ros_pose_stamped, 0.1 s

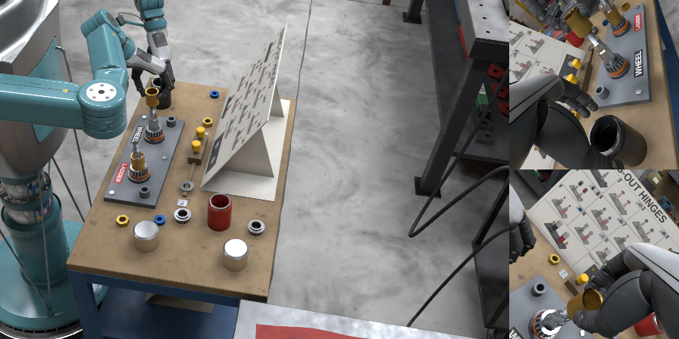R 373 80 169, 1 1 -100, 98 21 2, 26, tips 15 25 124, 20 65 126, 4 66 125. L 348 242 89, 0 0 -100, -59 81 0, 72, tips 15 -3 125, 21 -90 126, 4 -90 125. Base. Camera 729 -1095 1123, -4 71 -71, 99 14 8
right_pose: {position: {x: 0.3727, y: 0.0802, z: 0.1695}, orientation: {x: 0.630, y: 0.776, z: 0.008, w: 0.003}}
right_gripper: {position: 0.0256}
right_thumb: {thumb_x: 0.0154, thumb_y: 0.0251, thumb_z: 0.1241}
right_index: {index_x: 0.0202, index_y: 0.0654, index_z: 0.1256}
right_middle: {middle_x: 0.0036, middle_y: 0.0659, middle_z: 0.1252}
left_pose: {position: {x: 0.3484, y: 0.2421, z: 0.0894}, orientation: {x: 0.311, y: -0.950, z: 0.002, w: 0.000}}
left_gripper: {position: 0.0721}
left_thumb: {thumb_x: 0.0152, thumb_y: -0.0029, thumb_z: 0.1245}
left_index: {index_x: 0.0212, index_y: -0.0900, index_z: 0.1256}
left_middle: {middle_x: 0.0045, middle_y: -0.0902, middle_z: 0.1254}
base: {forward: 0.0000, left: 0.0000, turn_left: 0.000}

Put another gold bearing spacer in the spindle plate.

right_pose: {position: {x: 0.3724, y: 0.0802, z: 0.1476}, orientation: {x: 0.630, y: 0.777, z: 0.008, w: 0.002}}
right_gripper: {position: 0.0107}
right_thumb: {thumb_x: 0.0175, thumb_y: 0.0442, thumb_z: 0.1190}
right_index: {index_x: 0.0198, index_y: 0.0522, index_z: 0.1217}
right_middle: {middle_x: 0.0040, middle_y: 0.0594, middle_z: 0.1230}
left_pose: {position: {x: 0.3479, y: 0.2420, z: 0.0704}, orientation: {x: 0.311, y: -0.950, z: 0.002, w: 0.000}}
left_gripper: {position: 0.0722}
left_thumb: {thumb_x: 0.0153, thumb_y: -0.0026, thumb_z: 0.1246}
left_index: {index_x: 0.0208, index_y: -0.0903, index_z: 0.1254}
left_middle: {middle_x: 0.0040, middle_y: -0.0911, middle_z: 0.1253}
base: {forward: -0.0001, left: 0.0001, turn_left: 0.000}
